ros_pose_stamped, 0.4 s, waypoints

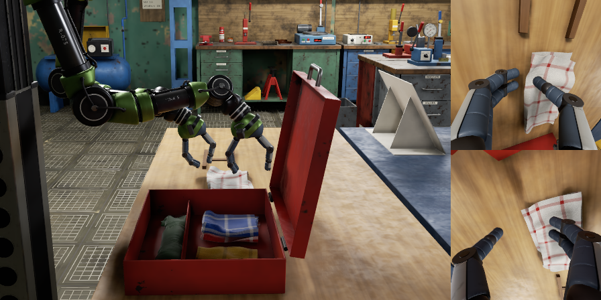R 596 -77 96, 11 -2 -99, -98 18 -11, 76, tips 0 -47 146, 12 46 147, -12 46 147. L 448 130 51, 29 0 -96, 96 0 29, 22, tips 0 20 145, 12 -19 147, -12 -19 146. Base. Camera 527 -1522 545, 0 96 -27, 100 0 0
right_pose: {position: {x: 0.5959, y: -0.0768, z: 0.0964}, orientation: {x: -0.638, y: 0.768, z: -0.043, w: 0.036}}
right_gripper: {position: 0.0760}
right_thumb: {thumb_x: 0.0000, thumb_y: -0.0472, thumb_z: 0.1459}
right_index: {index_x: 0.0115, index_y: 0.0460, index_z: 0.1469}
right_middle: {middle_x: -0.0115, middle_y: 0.0458, middle_z: 0.1468}
left_pose: {position: {x: 0.4485, y: 0.1296, z: 0.0512}, orientation: {x: 0.700, y: 0.699, z: 0.104, w: 0.105}}
left_gripper: {position: 0.0224}
left_thumb: {thumb_x: 0.0000, thumb_y: 0.0203, thumb_z: 0.1453}
left_index: {index_x: 0.0115, index_y: -0.0191, index_z: 0.1467}
left_middle: {middle_x: -0.0115, middle_y: -0.0193, middle_z: 0.1463}
base: {forward: 0.0000, left: 0.0000, turn_left: 0.000}

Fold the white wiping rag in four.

right_pose: {position: {x: 0.5717, y: -0.0410, z: 0.0971}, orientation: {x: -0.415, y: 0.909, z: -0.029, w: 0.016}}
right_gripper: {position: 0.0767}
right_thumb: {thumb_x: 0.0000, thumb_y: -0.0475, thumb_z: 0.1459}
right_index: {index_x: 0.0115, index_y: 0.0464, index_z: 0.1469}
right_middle: {middle_x: -0.0115, middle_y: 0.0466, middle_z: 0.1468}
left_pose: {position: {x: 0.4629, y: 0.1904, z: 0.1049}, orientation: {x: 0.654, y: 0.752, z: 0.059, w: 0.058}}
left_gripper: {position: 0.0233}
left_thumb: {thumb_x: 0.0000, thumb_y: 0.0209, thumb_z: 0.1458}
left_index: {index_x: 0.0115, index_y: -0.0194, index_z: 0.1461}
left_middle: {middle_x: -0.0115, middle_y: -0.0194, middle_z: 0.1462}
base: {forward: 0.0000, left: 0.0001, turn_left: 0.000}
